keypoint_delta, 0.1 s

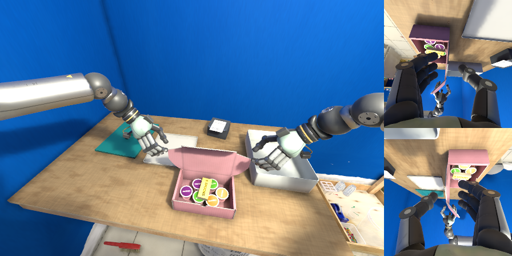R 235 401 388, -63 76 18, -14 12 -98, 41, tips 0 -30 145, 23 29 147, 0 29 146, -23 29 147. L -117 414 454, 60 79 -9, 15 0 99, 42, tips 0 31 145, 23 -28 146, 0 -29 147, -23 -28 147. Base. Camera 615, 0 59 81, 100 0 0

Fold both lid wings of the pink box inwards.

R505503515506512487504500478t500500500i500500500m500499500r500499500 L500500500499500495501500504t500500500i500500500m500500500r500500500 B500500500
